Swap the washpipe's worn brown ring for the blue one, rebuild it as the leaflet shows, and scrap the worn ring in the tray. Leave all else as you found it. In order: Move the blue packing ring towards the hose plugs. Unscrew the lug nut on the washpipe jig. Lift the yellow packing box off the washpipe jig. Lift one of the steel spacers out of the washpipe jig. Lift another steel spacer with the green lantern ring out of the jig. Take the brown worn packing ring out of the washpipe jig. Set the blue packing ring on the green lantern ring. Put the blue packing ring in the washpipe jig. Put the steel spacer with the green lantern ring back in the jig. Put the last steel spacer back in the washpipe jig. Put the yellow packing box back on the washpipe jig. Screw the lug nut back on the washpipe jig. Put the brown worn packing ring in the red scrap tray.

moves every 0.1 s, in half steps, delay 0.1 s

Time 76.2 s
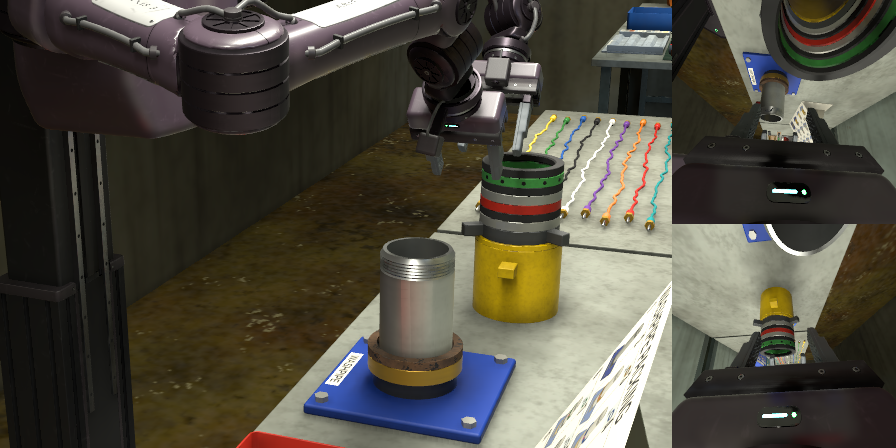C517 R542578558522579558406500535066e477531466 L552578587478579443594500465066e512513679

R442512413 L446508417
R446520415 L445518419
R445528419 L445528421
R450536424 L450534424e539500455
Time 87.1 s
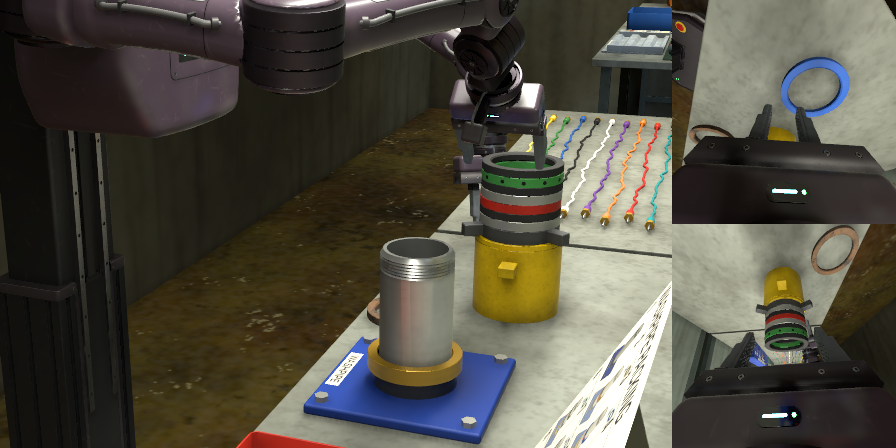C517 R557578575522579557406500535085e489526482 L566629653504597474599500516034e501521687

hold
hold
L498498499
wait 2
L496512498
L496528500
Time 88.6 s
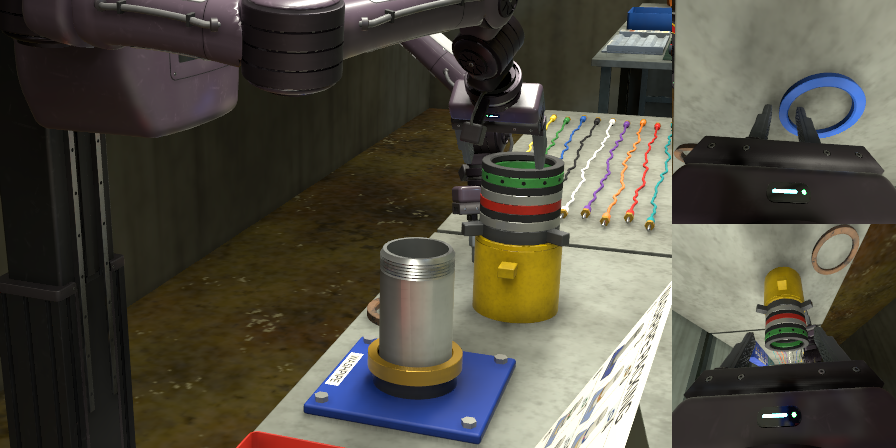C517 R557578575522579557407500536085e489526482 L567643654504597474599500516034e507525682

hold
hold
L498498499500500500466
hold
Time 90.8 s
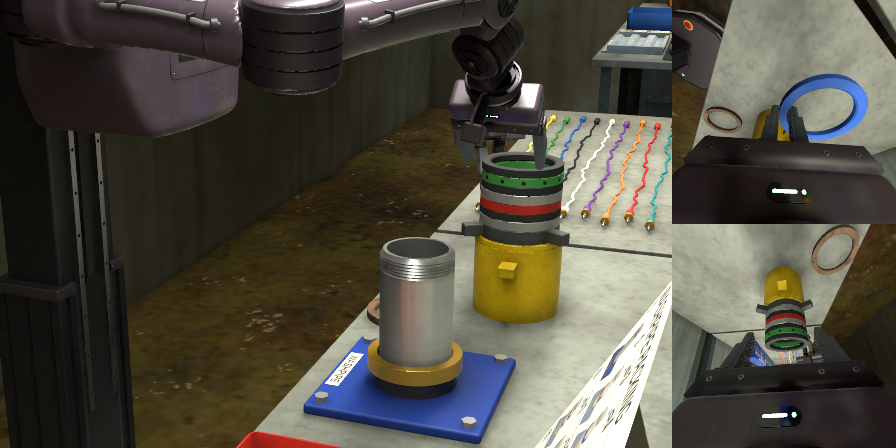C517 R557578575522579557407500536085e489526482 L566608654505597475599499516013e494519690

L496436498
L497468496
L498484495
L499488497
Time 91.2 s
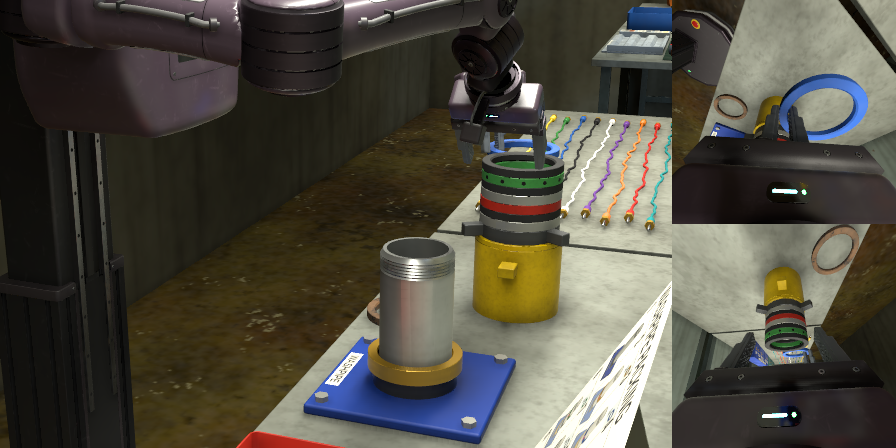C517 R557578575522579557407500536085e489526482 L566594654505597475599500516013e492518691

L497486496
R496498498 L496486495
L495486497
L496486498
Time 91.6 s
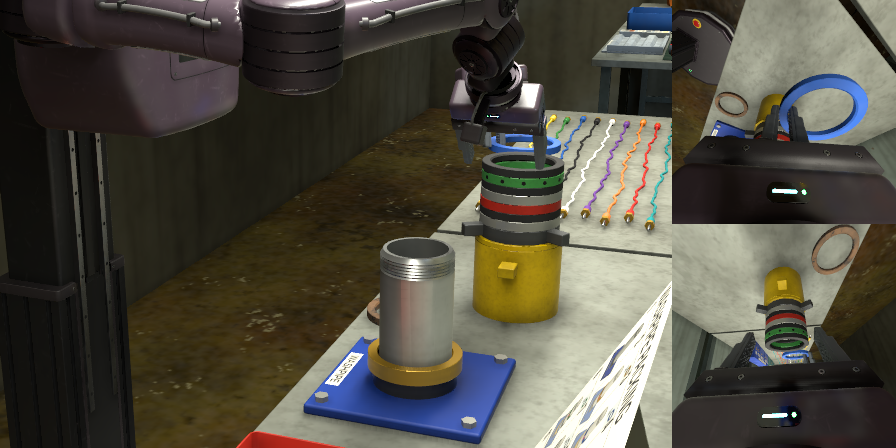C517 R557578575522579557407500536085e489526482 L566591653504597475599500516013e492518691

L496486498
L497486496
L497486496
L496486498
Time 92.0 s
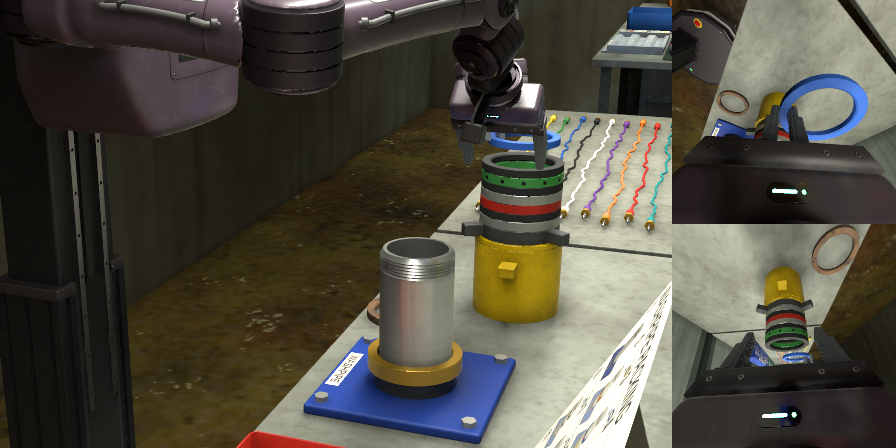C517 R557578575522579557407500536085e489526482 L566589653504597475599500516013e492518691

L496486498
L496486498500498500500e504494497
L497486496e505494498
L497484494e505496498
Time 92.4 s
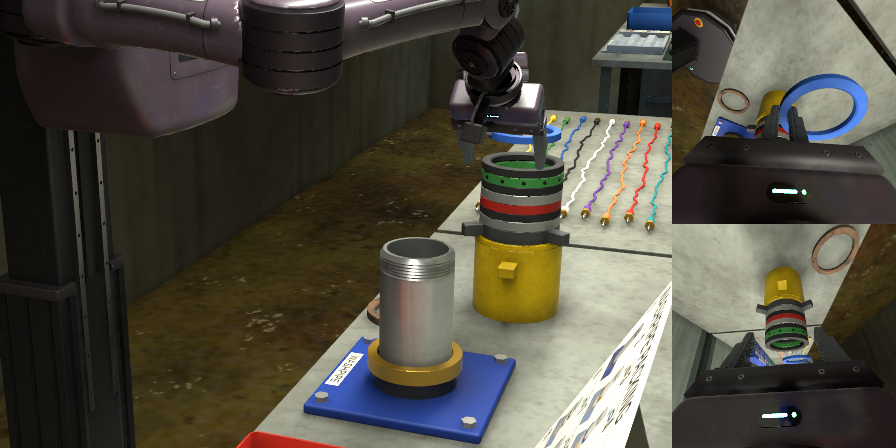C517 R557578575522579557407500536085e489526482 L566586653505597474599500517013e492517691

L494482490
L493480487
Re500500504 L494478486e509474496
L494478486e510474494
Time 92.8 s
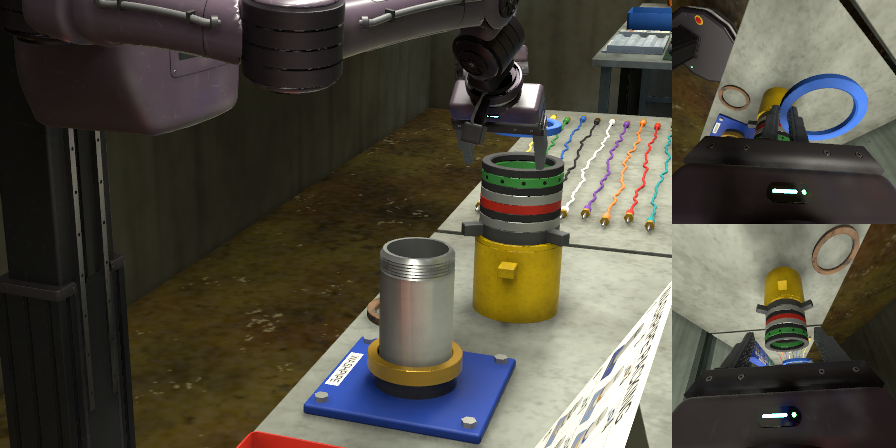C517 R557578575522579557407500536085e489525482 L566583651505596474598499517013e492516691

Re504498505 L494474481500502500500e510474494
L493470467e511476492
L487464443e516482491
L483464421e522484489
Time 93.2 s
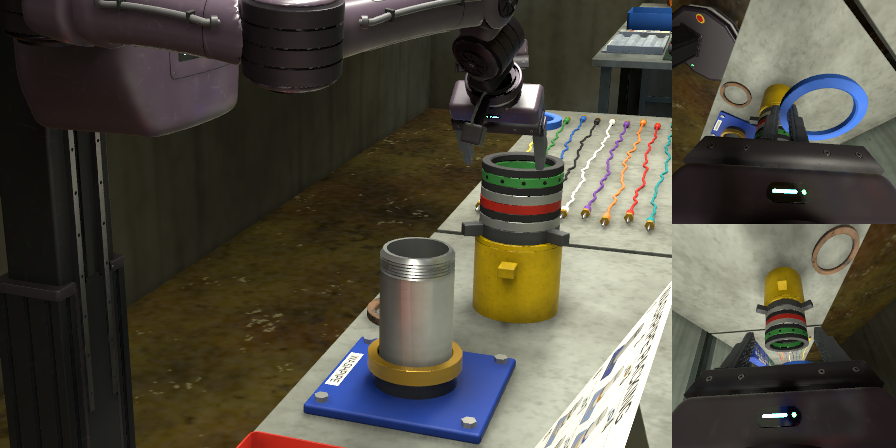C517 R557578575522579557407500536085e489525482 L565580649505597474598500517013e492511691

L479478412e521468486
L478490409e517438480
L477494406e522424471
L476496404
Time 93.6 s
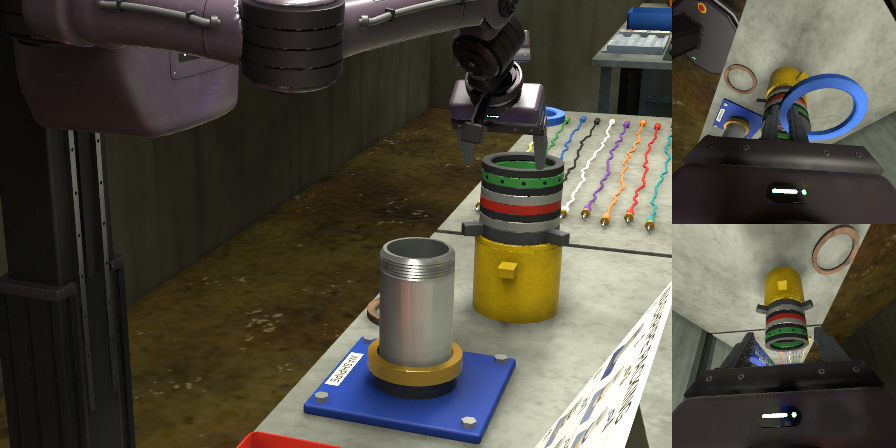C517 R557578574522579557407500536085e489525482 L562575631505597475599500517013e496502688

L478498409
L480502422
L484512440
L490522459
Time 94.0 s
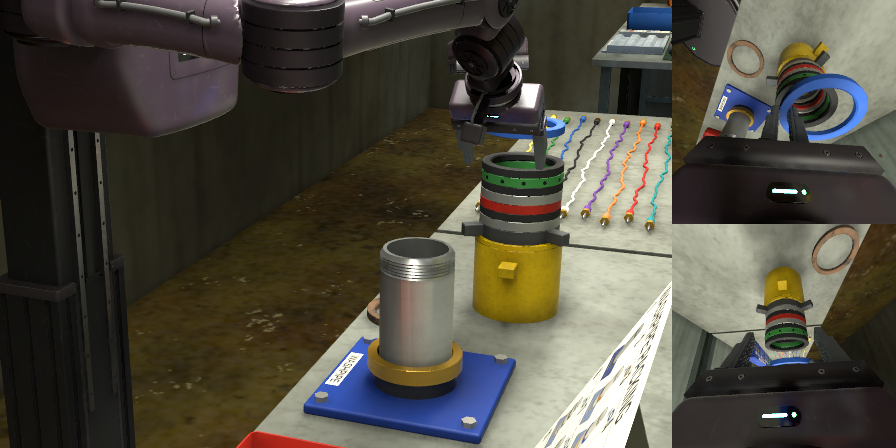C517 R557578574522579557407500536085e489525482 L558576612504597475599500517013e502491681

L495526479
L497524494
L496514498
hold
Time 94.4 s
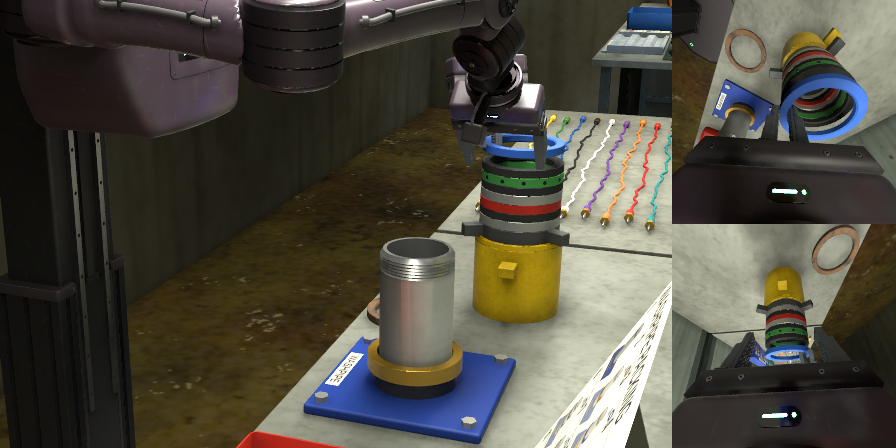C517 R557578574522579557407500536085e489525482 L557581606504597474599500517013e506490677

hold
hold
hold
hold
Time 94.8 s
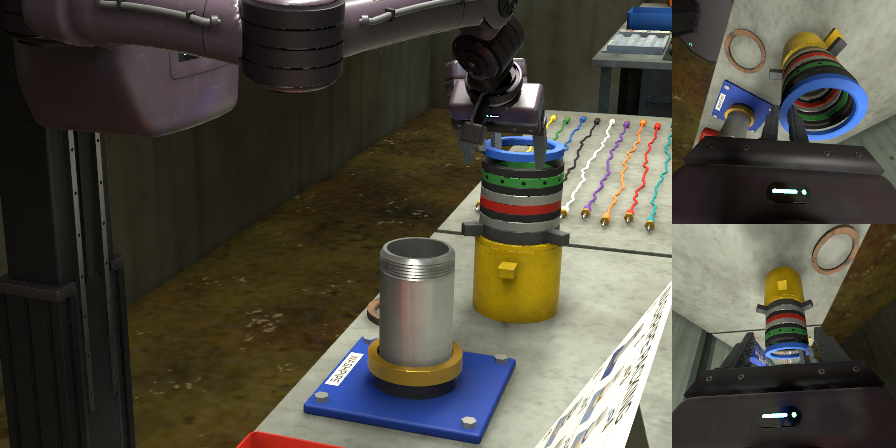C517 R557578574522579557407500536085e489525482 L556582606505597474599500517013e506490677

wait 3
L498504499
L498512499
L498512499
L496510500500500500521
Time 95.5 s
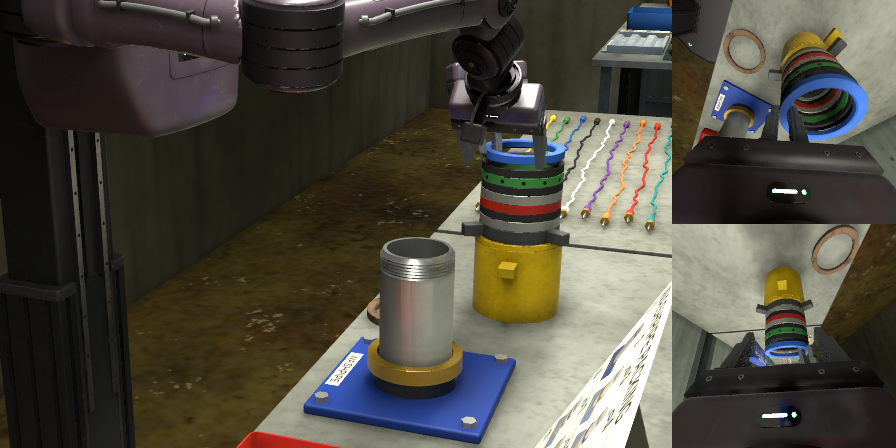C517 R557578575522579557407500536085e489525482 L557584606505597474599500517013e507490677

L496504500
hold
hold
hold
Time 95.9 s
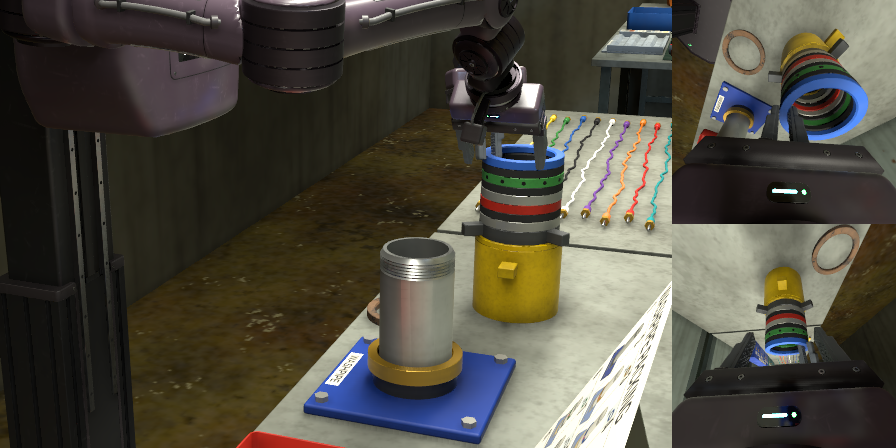C517 R557578575522579557407500536085e489525482 L557585606504597474599500517017e507491677

hold
hold
hold
R501498512 L497480501
R507500526 L496460503500500500516
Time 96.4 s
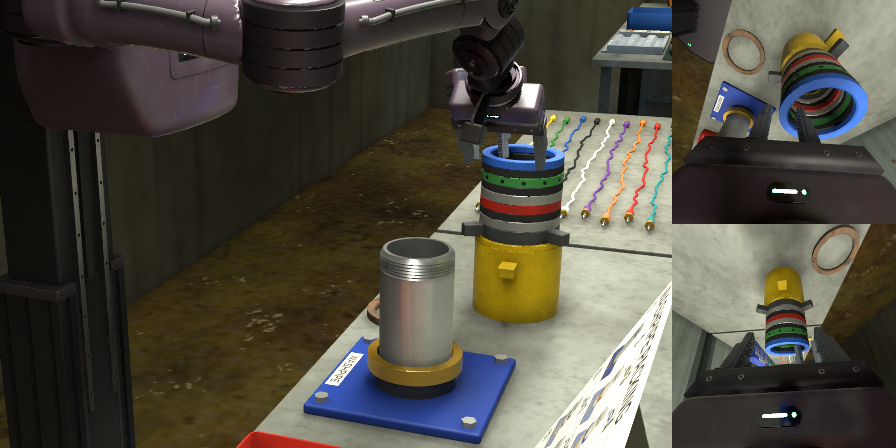C517 R557578575522579557407500536085e489525482 L557585606504597474599500517034e507491677

R512500545 L496456512498500499500
R518500559500498500500 L496462525496500498500
R519500562 L494474546494500499500
R517500554 L493488560491500500500
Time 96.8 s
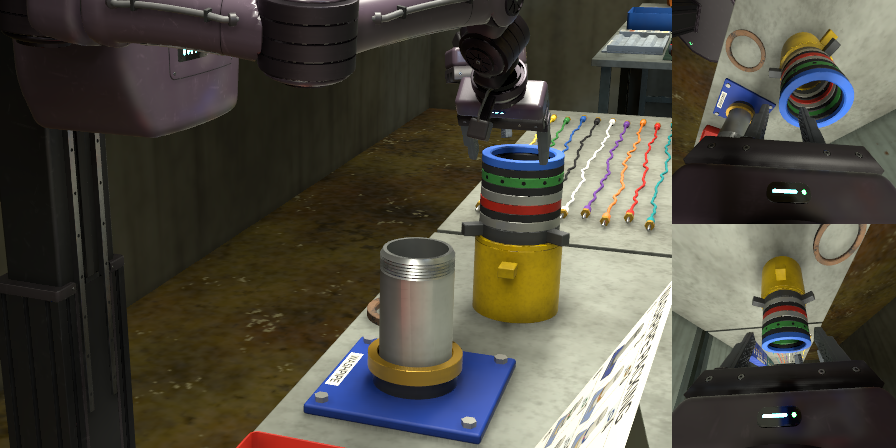C517 R561579584521579558406500535085e493525491 L557577608505596473599499517050e502492681

R510500532 L493496548492498498500e470592539
R502498513 L492498528496500500500e489580521
R498498499 L493500514498502499500e489518508
R499498497 L492500519498500499500e474460507
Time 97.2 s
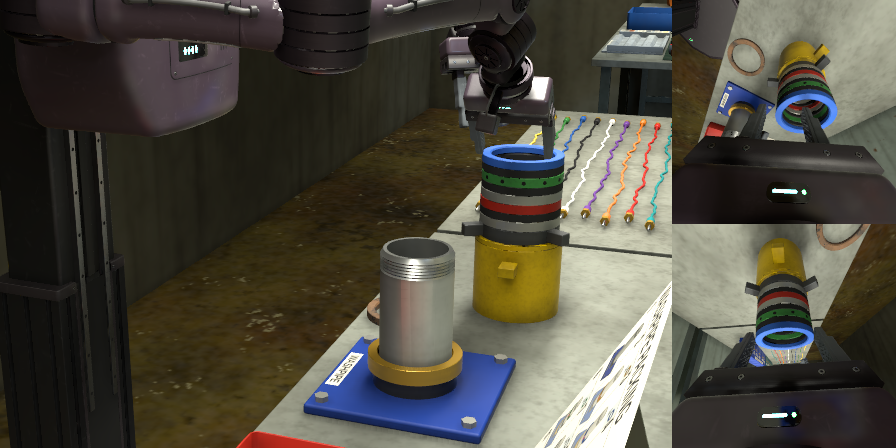C517 R564579593521579557406500535085e496524499 L556575619506594467599500517050e496511689

R497498501 L492496528e470446505
R496496507 L490498531496500500500
R498498508 L492502528
R499500506 L495500527496500498500e480470499
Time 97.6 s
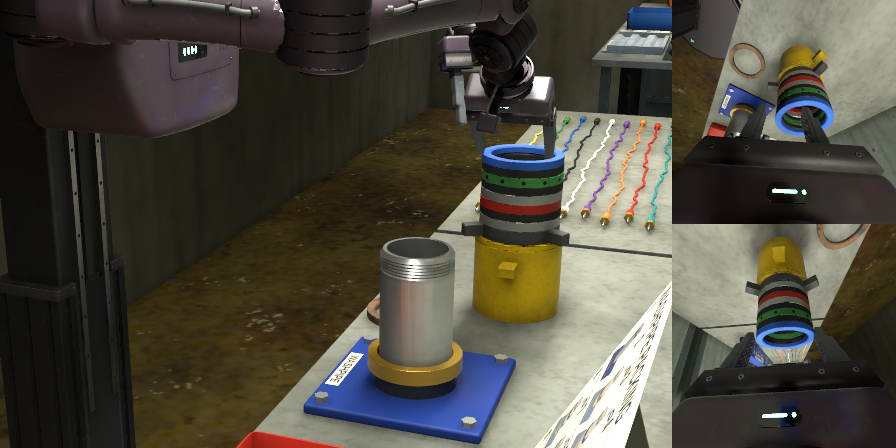C517 R564579593521579558406500535085e496524500 L556575623506593465599500516050e490501690

R499500502 L493500544492500498500e465458497
L489500571488500498535
L490508587486500497500
L491524586490500497500
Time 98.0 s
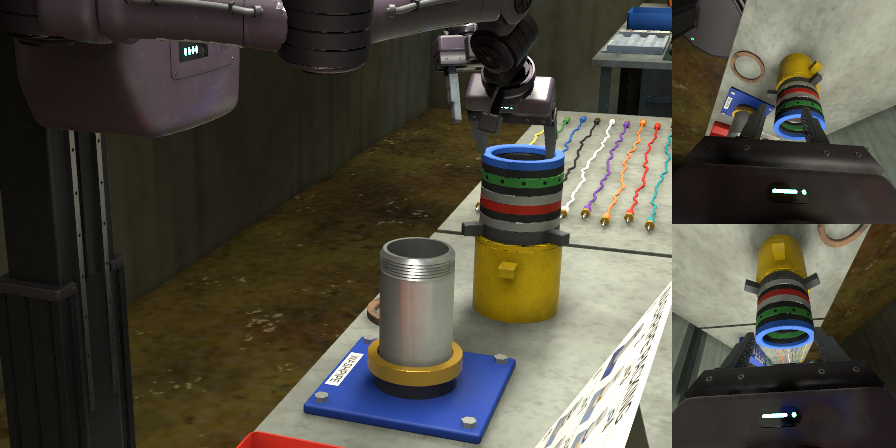C517 R565579594521579558406500535085e496524501 L555576634507591459599500516050e481492690

L491542572494500499500
L494554558
L500550538498502499500
L505536521498506499500
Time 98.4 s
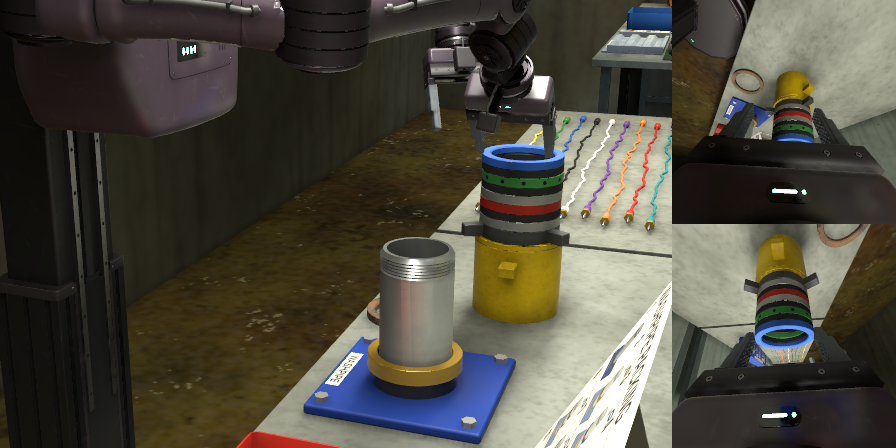C517 R564579594521579558406500535085e496524501 L554585651508588454599500516085e477490690

L512516502497510501500
L523500483496516500500
L528490472496518500500
L530484468496520500500
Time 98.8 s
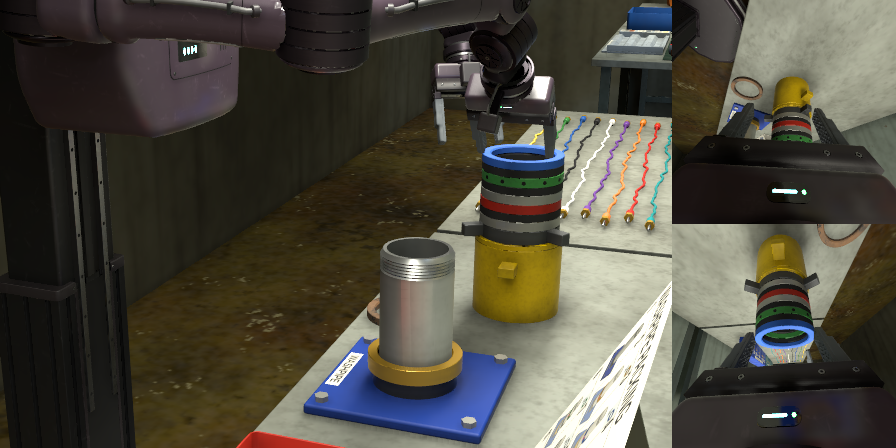C517 R564579594521579558406500535085e496524501 L557589652504587451600500508085e483495690

L531480467496520500500e555562495
L525482470495518502500e549564497
L515486476495512502500e541542490
L509488482496508500500e532518487
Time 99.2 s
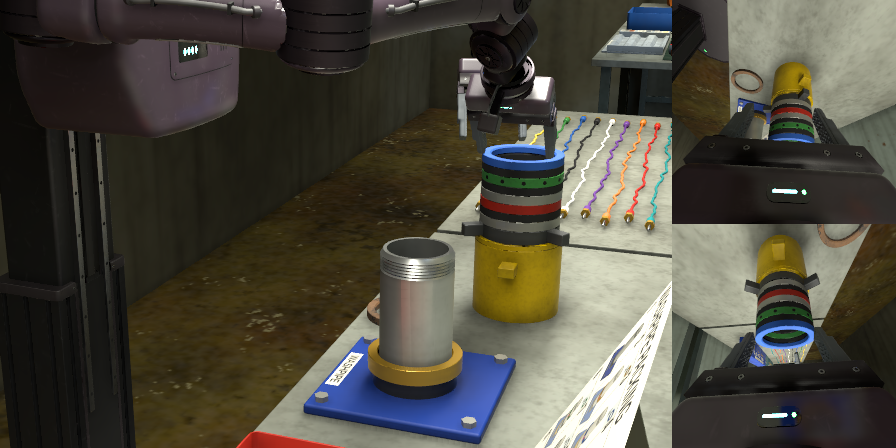C517 R565579594521579558406500535085e496524501 L565586645496585447600501493085e494505689

L507486486496508498500e526488484
L508486484496510498500
L510486481496510498500
L511488479497510501500
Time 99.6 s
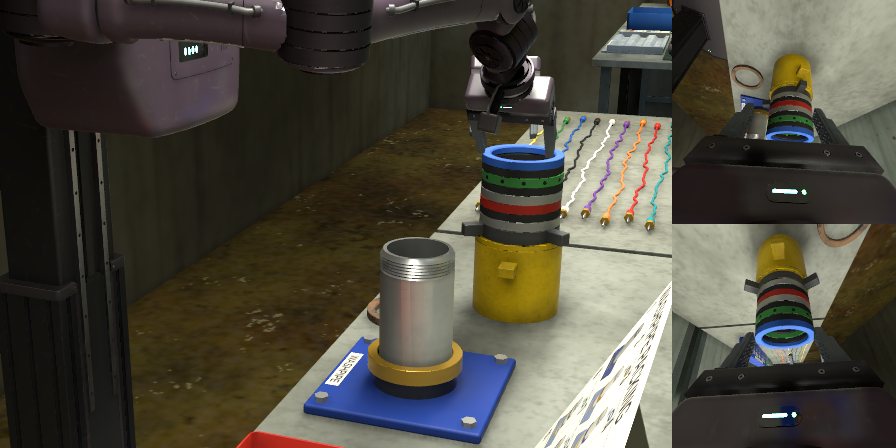C517 R564579594521579558406500535085e496524501 L568584642492583445599501487085e499505686

L518484474496514500500
L533478459493522501500
L531476446491524500500
L516484436493520501500
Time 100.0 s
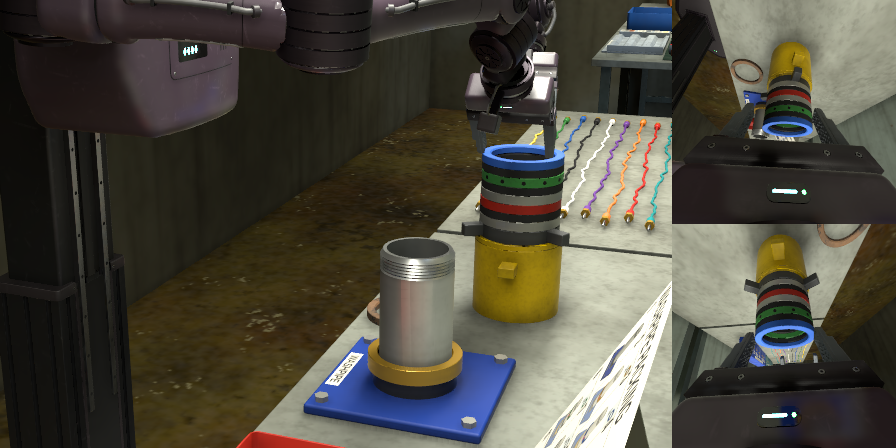C517 R564579594521579558406500535085e496524501 L574581636485581443597501475085e509496678

L500490444496512500500
L490494459
L488496476
hold
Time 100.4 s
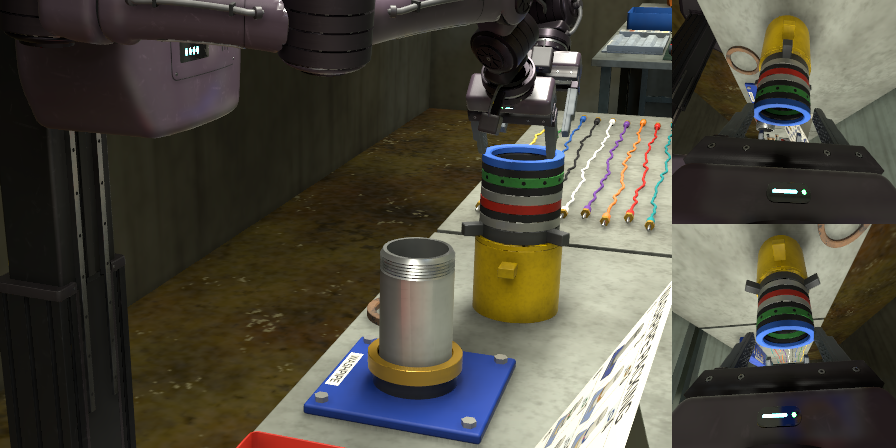C517 R565579593521579558406500535085e496524501 L576579624478579443594501465085e514493672

L496498498
hold
hold
hold
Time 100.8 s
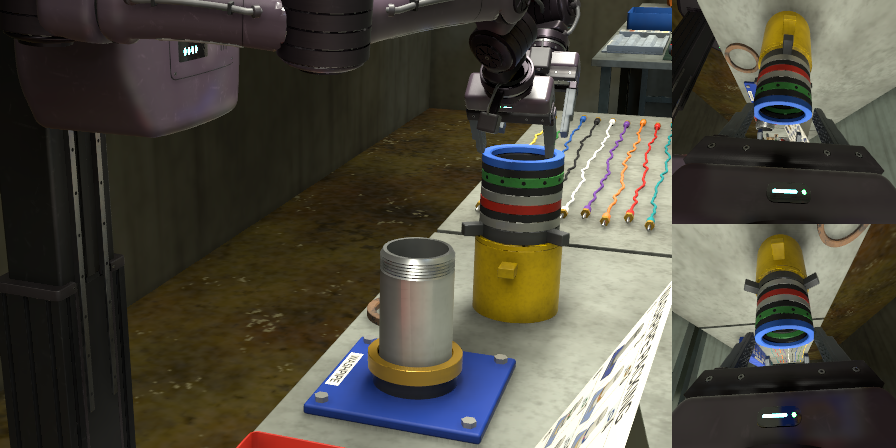C517 R564579594521579558406500535085e496524501 L575579623478579442594500465085e514494672

hold
L493496501
hold
hold
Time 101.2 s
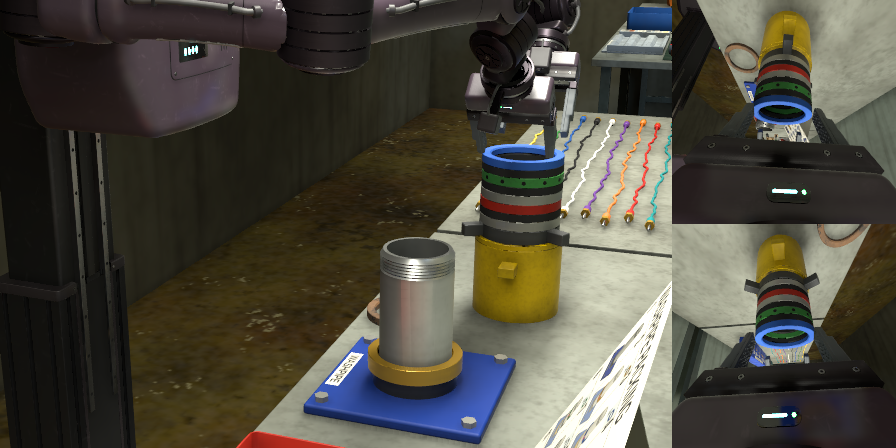C517 R564579594521579558406500535085e496524501 L575579623478579442594500465085e514494672

hold
L493494512500496500500
L489488530500490500500
L485480553501482498500
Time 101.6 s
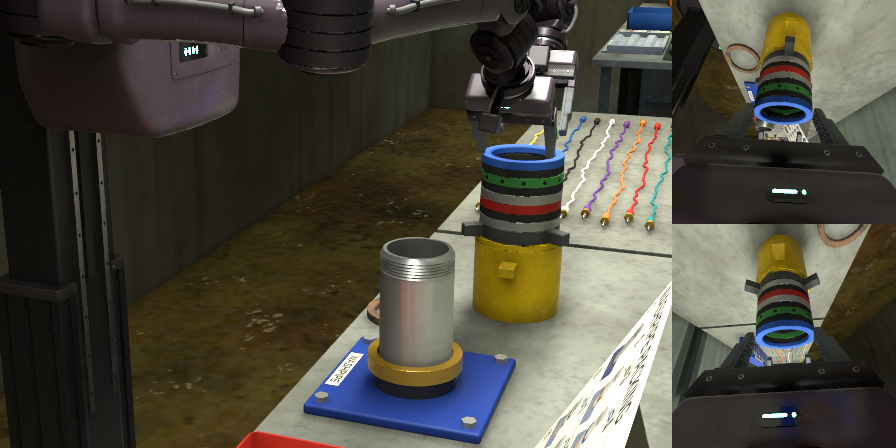C517 R565579593521579558406500535085e496524501 L575578625480579442594500467085e513494673

L481474569501476498500
L480474573500476500500
L481478567500478500500
L485484549500484500500
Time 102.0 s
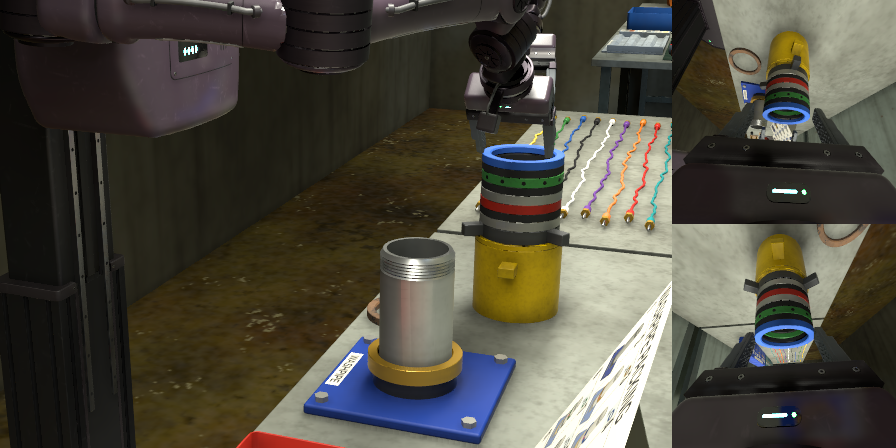C517 R564579594521579558406500535085e496524501 L572574640491579439599499484085e503497682

L490488528499490502500
L491492513
L492496503502498501500
hold
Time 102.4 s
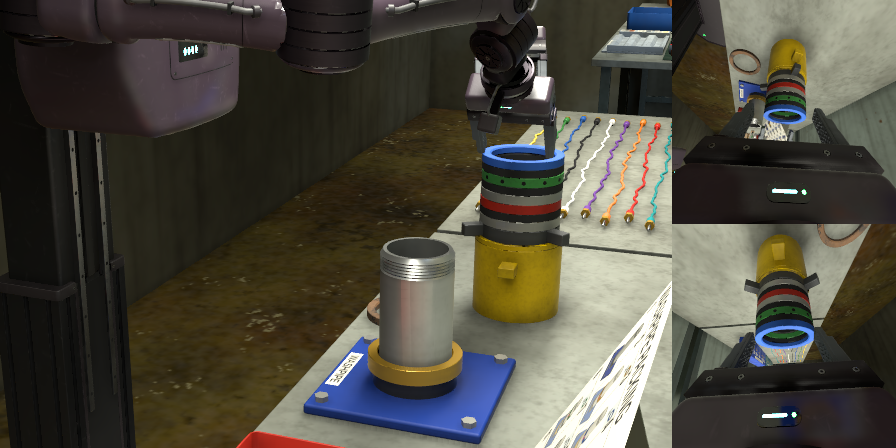C517 R565579594521579558406500535085e496524501 L571572645494579438600500490085e498501686

hold
hold
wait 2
L495498502
L495500509498498499500
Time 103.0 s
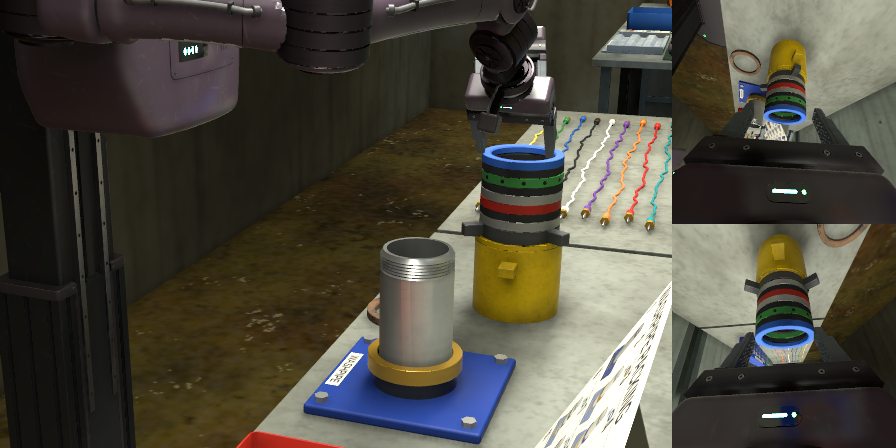C517 R564579594521579558406500535085e496524501 L571572645494579439600500491085e498501686

L495502513498496499500
L494506520498494499500
L494508524498492499500e495508504
L493512526496490500500e492510507
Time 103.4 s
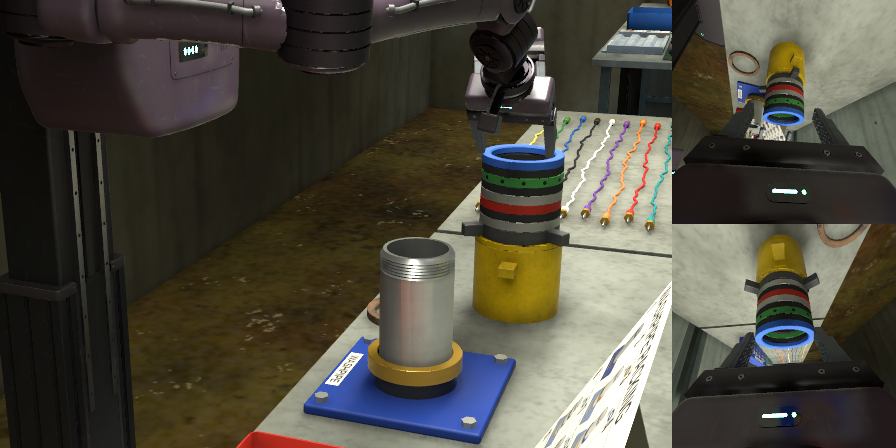C517 R564579594521579558406500535085e496524501 L571573648496578438600500493085e497503687

L492516528496490500500e495514504
R496498498 L490520527496490500500e494520506
L490524524496490500500
L489528521496490500500
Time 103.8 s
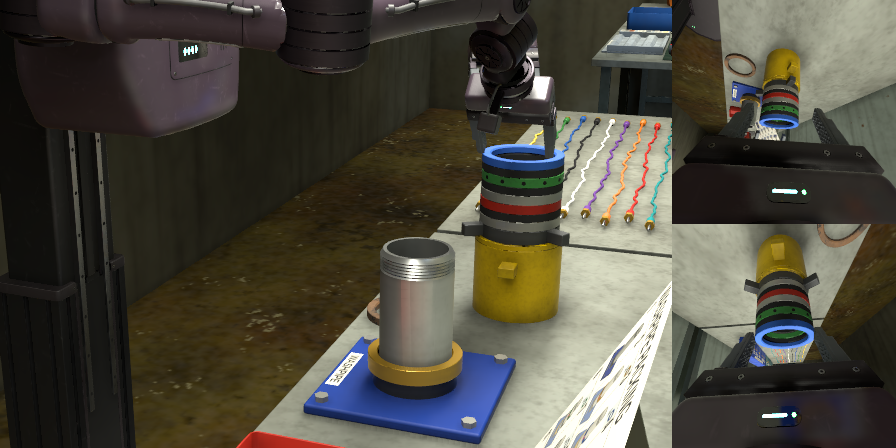C517 R564579594521579558406500535085e496524501 L571577655501576435600500501085e495507689

L488532519495492502500e501530503
Re502500510 L487534511494494503500e506538501
L489540503494494503500
L491540495495496502500e511540497
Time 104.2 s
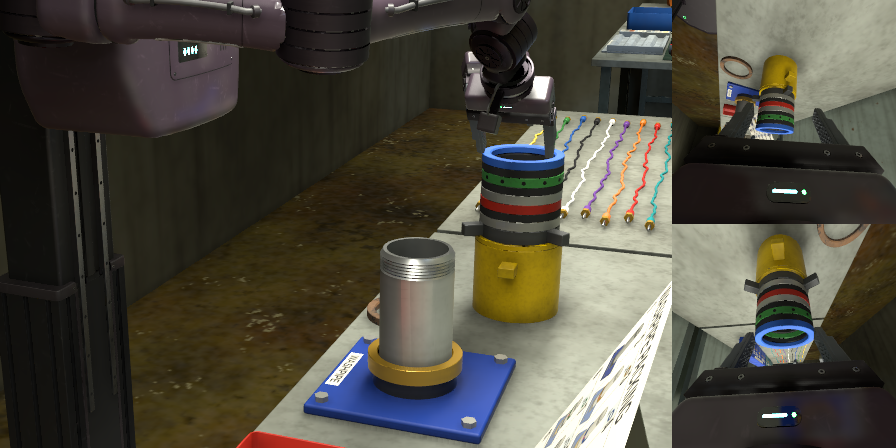C517 R564579594521579558406500535085e496524501 L570584660504573432600501507085e495513690

L492538489495498502500e512544495
L493538483495500502500e516540491
L498534478496502503500e527532487
L503532472499504502500
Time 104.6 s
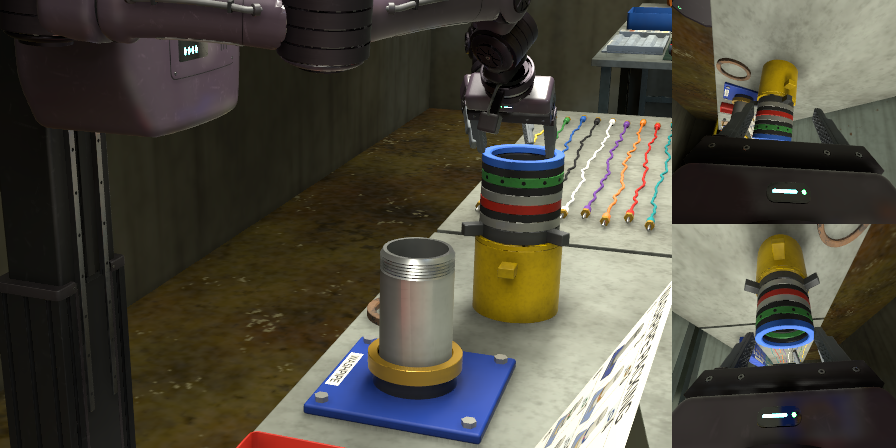C517 R565579594521579558406500535085e496524500 L570593659504570429600504509085e497520689

L507534465499508502500
L510524469502508501500e541526474
L511516474504508500500e538512475
L513506475505508498500e540508476
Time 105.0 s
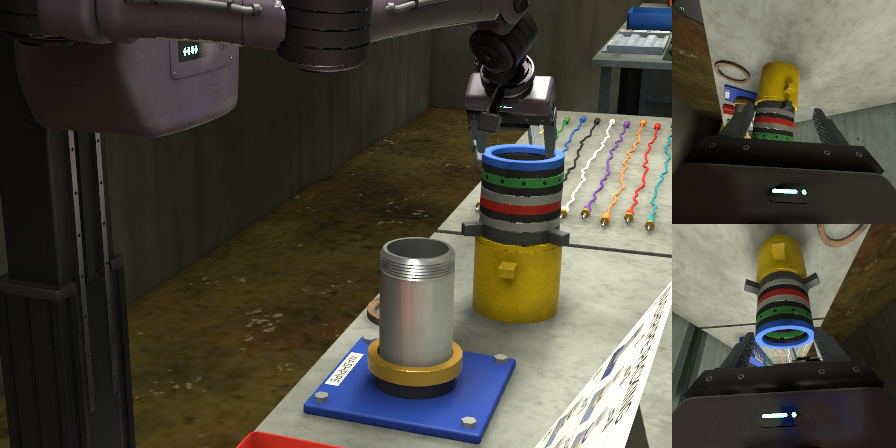C517 R565579594521579558406500535085e496524500 L573600653499569428600505504085e503526685

L514502478505508498500e540506471
L514498482506508497500e537502472
L517494484506508497500e538498470
L515492488508508497500e536494471
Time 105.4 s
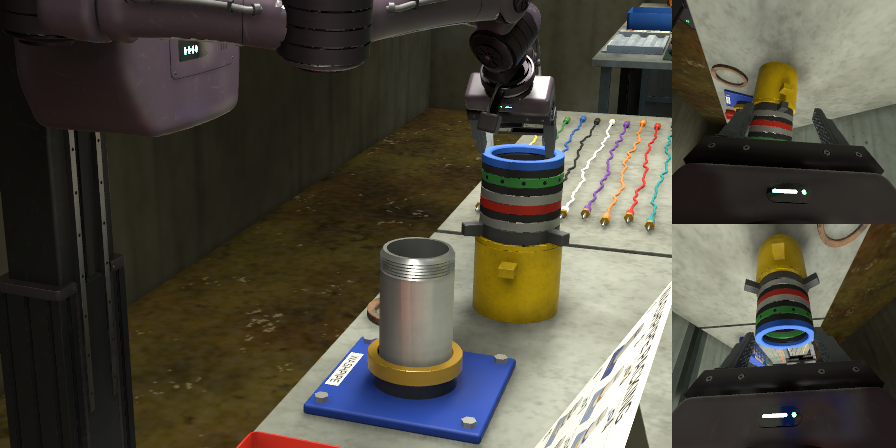C517 R564579594521579558406500535085e496523500 L577601649496572431600504498085e509526681

L516488491509506496500e530494477
L513486493506506497500e526488476
L509488496506506497500
L508486497506504497500
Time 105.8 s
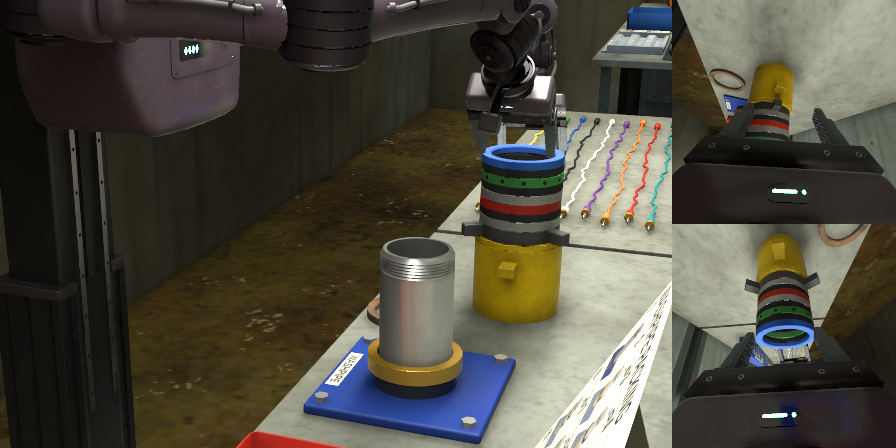C517 R565579594521579558406500535085e496524500 L582599647494576435600502493085e515524677

L504490497505502498500
L501494498
L499494497501500498500
hold
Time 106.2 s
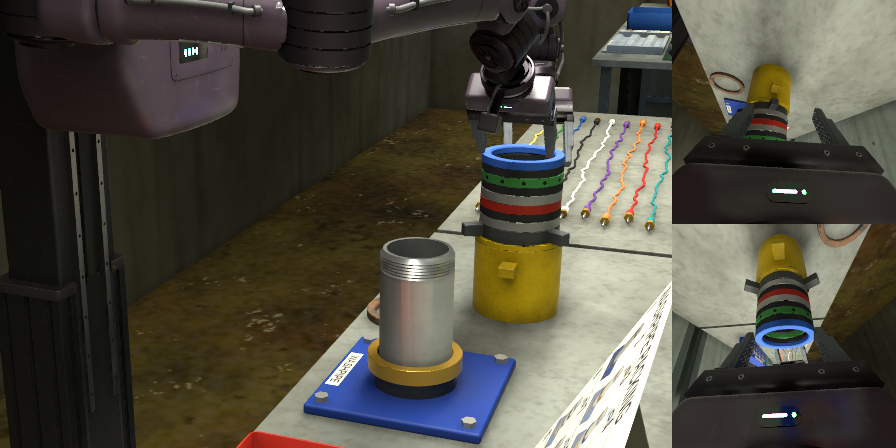C517 R564579594521579558406500535085e496524501 L584597647494579438600501491085e517522675

hold
hold
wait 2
L494498494
hold
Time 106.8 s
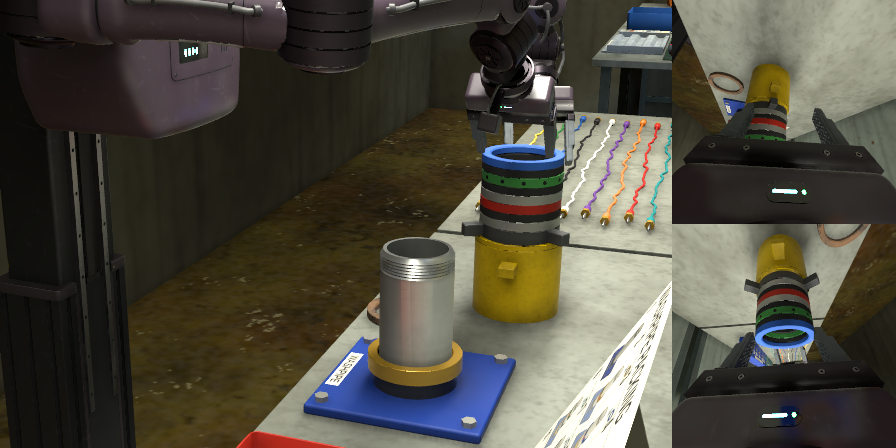C517 R564579594521579558406500535085e496524501 L584597647494579438600500491085e516522675

hold
L495496497500502500500
L490486488500506500500e513488489
L488472476500510500500e512478490
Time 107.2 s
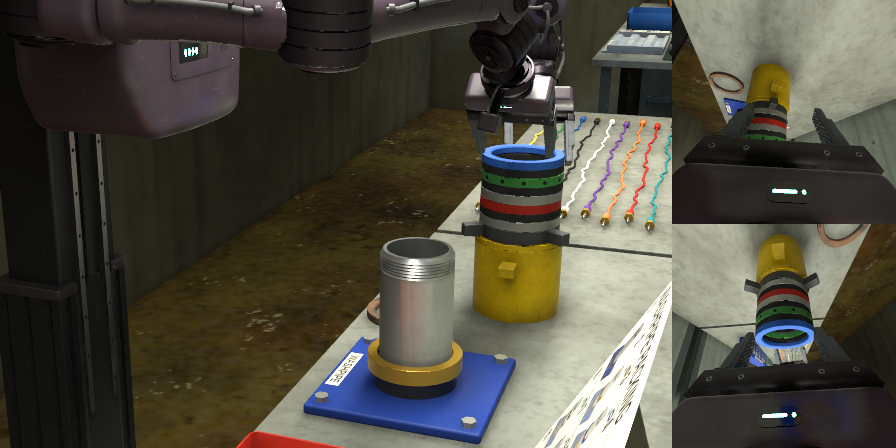C517 R564579594521579558406500535085e496524501 L584597647494579438600500490085e517522675

L482456461501518498500e513470489
R495498497503502499500 L477444449501524498500e514456482
L474440441502524501500e516452483
R496500498500500500500 L474444439502522501500e514460482
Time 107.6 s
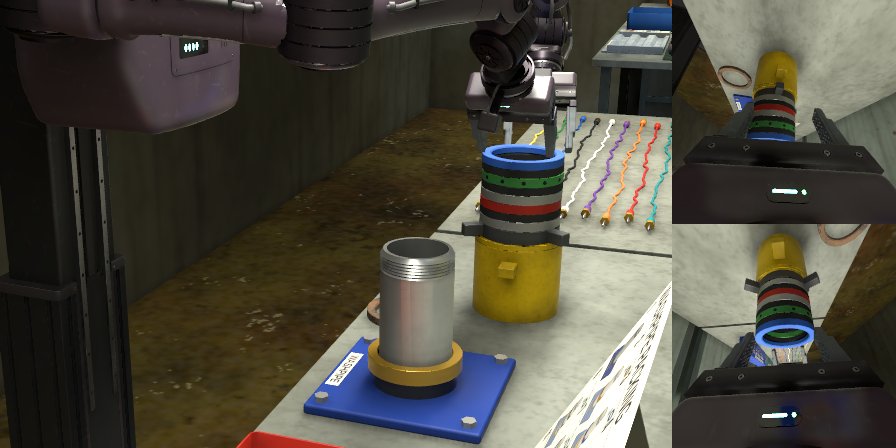C517 R565579594522578558406500535085e496523500 L581588640487579440597499477085e517515674

L474458439500516500500e506472489
L474476441499510502500e503478495
L476490456499506502500e502490496
L483494468e501496498
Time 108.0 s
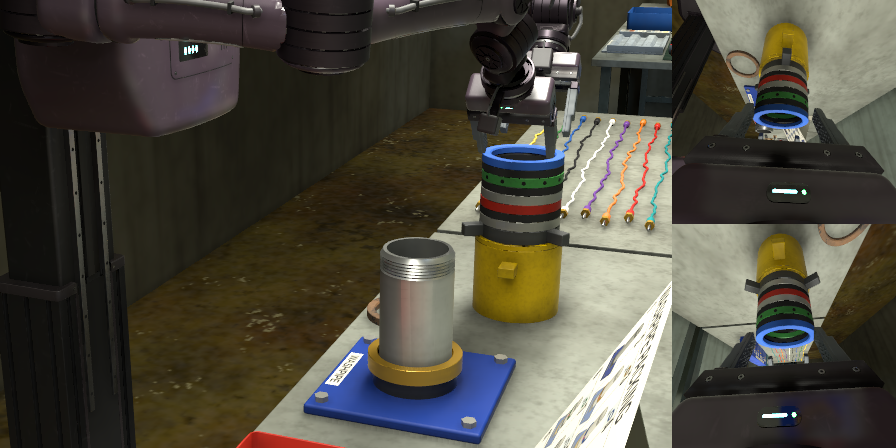C517 R565579594522578558406500535085e496524500 L577580627479579443594500466085e517508674

L491496484
hold
hold
hold
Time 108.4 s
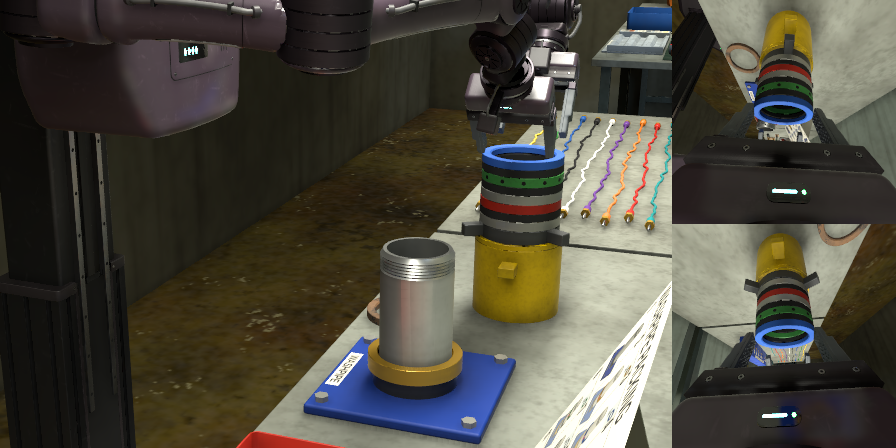C517 R565579594522578558406500535085e496524500 L575579623478579443593500464085e516508675

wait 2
L496500498
hold
L496498500
L496498500
hold
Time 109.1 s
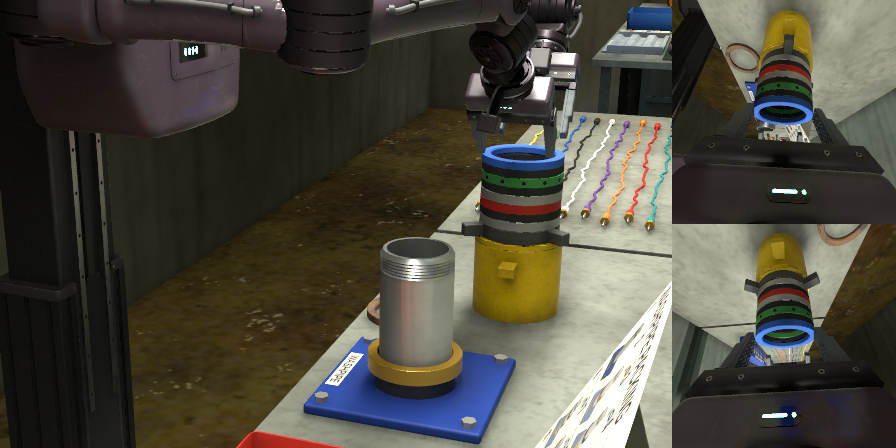C517 R565579594522578558406500535085e496524500 L575579623478579443593500464085e516508675

hold
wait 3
R496516500 L496514495
R496532503 L495530493
R497534505 L495532493
